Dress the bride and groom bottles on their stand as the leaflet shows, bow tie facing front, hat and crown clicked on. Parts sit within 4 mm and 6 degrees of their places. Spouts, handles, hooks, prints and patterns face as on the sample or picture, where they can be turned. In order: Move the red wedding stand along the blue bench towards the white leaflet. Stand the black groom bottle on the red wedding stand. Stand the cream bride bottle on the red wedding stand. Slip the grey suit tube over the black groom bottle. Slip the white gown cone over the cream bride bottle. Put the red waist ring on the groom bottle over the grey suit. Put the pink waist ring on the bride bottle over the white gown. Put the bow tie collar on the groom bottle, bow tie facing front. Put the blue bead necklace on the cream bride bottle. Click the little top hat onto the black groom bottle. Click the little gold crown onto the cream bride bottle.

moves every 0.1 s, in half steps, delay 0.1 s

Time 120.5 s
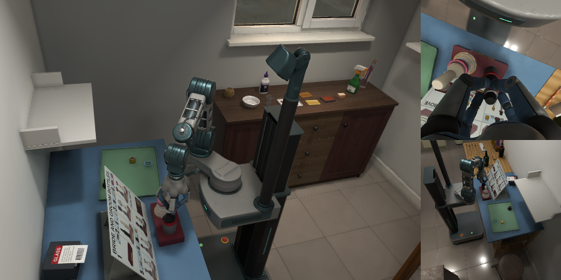C536 R485757484499600500489500401028t500486657i508500657m500534657r465500657e504659546

R500510500
R500510500
R500510500
R500512500
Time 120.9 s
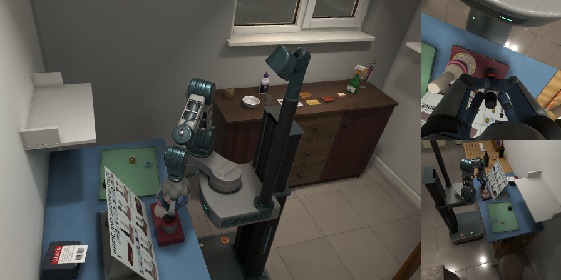C536 R485759484499600500489500401028t500486657i508500657m500534657r465500657e504659545

R500512500
R500510500
R500510500
R500510500
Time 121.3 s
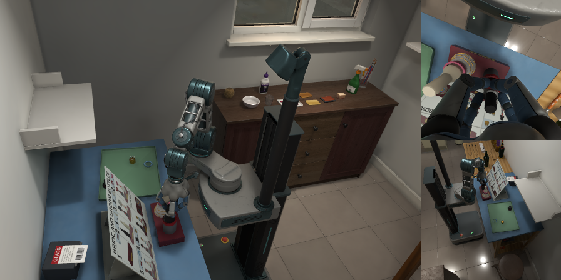C536 R485761484499600500489500401028t500486657i508500657m500534657r465500657e504660544

hold
R500500500t500505498i492500496m501493498r510501497
Ri492500495m501492497r511501496
Rt500505497m501492497
Rm501492497
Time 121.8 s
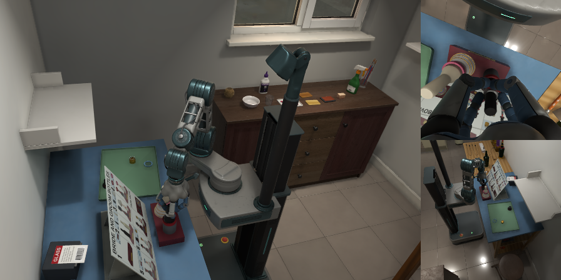C536 R485762484499600500489500401028t500487657i508500656m500533656r465500657e504660544

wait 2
Rt500504498i493500496m501493498r509500497
Rt500502499i497500498m500497499r504500499
Rt500499500i501500500m500501500r499500500
Rt500497500i503500500m500503500r497500500
Rt500495500i505500500m500505500r496500500
Rt500481500i523500500m500515500r486500500
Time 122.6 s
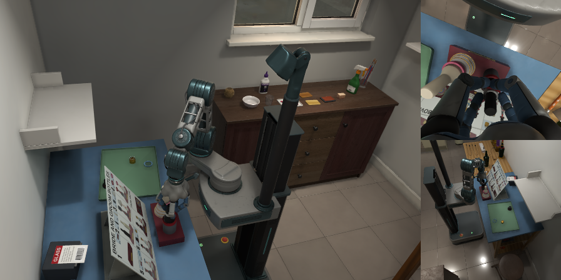C536 R485762484499600500489500401031t500485656i509500656m500535656r463500657e504660544

Rt500474501i532500501m500520501r480500500
Rm500513501r487500500
Rm500503500r497500500
Rm500495500r505500500
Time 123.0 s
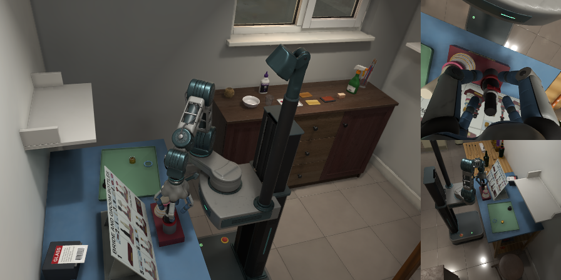C536 R485762484499600500489500401073t500460657i537500657m500552657r447500657e504660544

Rt500499500i503500500m500492500r508500500
Rm500492500r508500500
Rm500495500
hold
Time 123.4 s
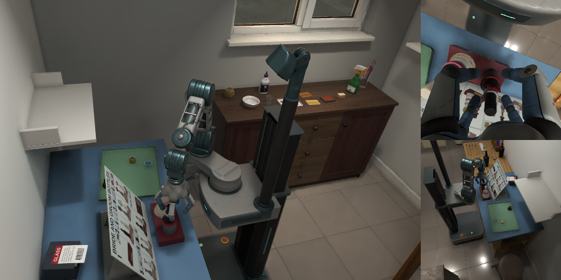C536 R485762484499600500489500401069t500457657i543500657m500546657r453500657e504660544

hold
R500482500t500503500i496500500m500495500r505500500
R500460500t500501500i499500500m500499500r501500500
R498438502t500504499i494500499m500494499r505500499
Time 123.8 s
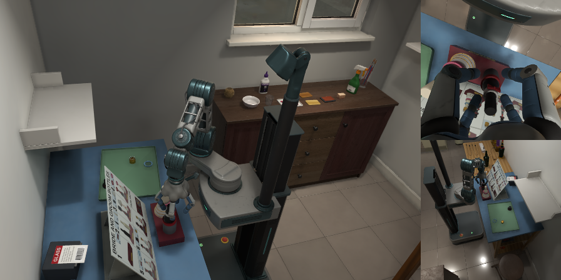C536 R485761484499600500489500401066t500458657i543500657m500543657r457500657e504660544

R495426507500502500500t500502500i498500500m500498500r502500500
R486432531500504500500t500502499i496500499m500496499r504500499
R477448558500506500500t500499500i501500500m500501500r499500500
R468472583502508498500t500502499i496500499m500496499r504500499
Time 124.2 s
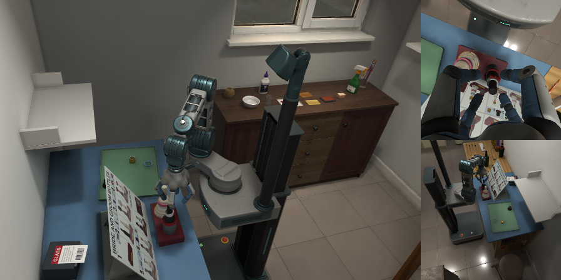C536 R484747487499600499488499401059t500461657i539500657m500539657r461500657e506658552

R462490594502510498500t500505499i491500498m500491498r508500498
R460506598502510500500t500507498i488500497m500488497r512500497
R460512598500512500500t500498501i504500501m500504501r497500501
R460518598500512500500
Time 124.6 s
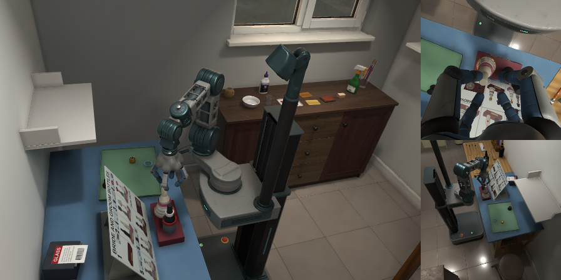C536 R476744506500600500482500402047t500465655i531500655m500531655r468500655e513658565

R460522598502512500500t500495502
R460526596502512500500i504500501r496500501
R460528594502514500500
R460530594502514500500
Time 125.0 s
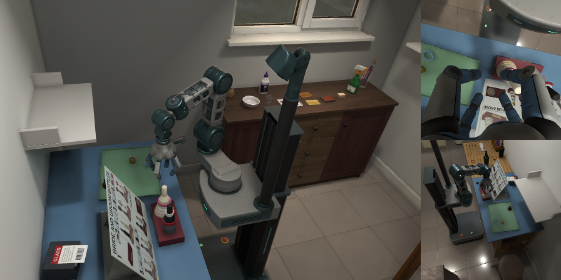C536 R468748527500600499473499404059t500461657i539500657m500539657r461500657e521658569

R460532594502514502500
R460536594502514502500
R463538592502514502500
R461540590502512500500
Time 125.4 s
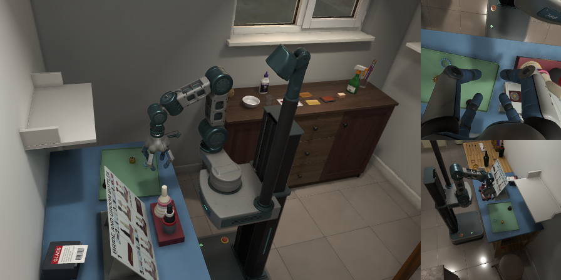C536 R460755547500600500463500407059t500461657i539500657m500539657r461500657e520658568

R461542590502512500500
R461544590502512502500e454514515
R463546588502512502500e451520522
R465552586500512502500
